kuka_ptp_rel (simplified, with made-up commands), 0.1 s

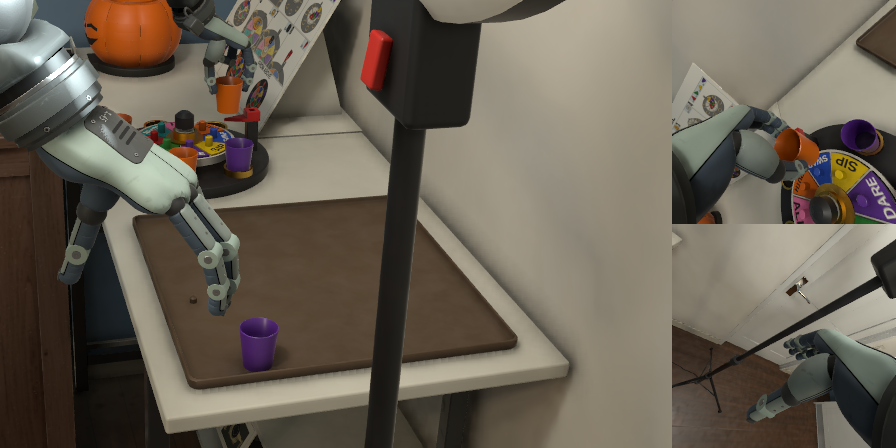R joints 156 -15 -73 107 -73 -24 -2, 425 -366 357, 0 0 -100, 100 0 0, 81, tips 13 -10 103, 18 89 104, 3 90 105, -11 90 102. L joints 153 31 -73 106 -36 -1 -19, 300 631 136, 0 -1 -100, -78 -62 0, 36, tips 12 -14 104, 20 -63 105, 5 -63 105, -8 -36 48. Torso joints 702. Base. Camera 583 -974 707, -6 90 -44, 99 9 6

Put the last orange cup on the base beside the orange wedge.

L: PTP_REL {A1 -0.25, A2 1.85, A3 -0.45, A4 -3.49, A5 1.88, A6 -0.90, A7 3.41}
L: GRIP(21.2)
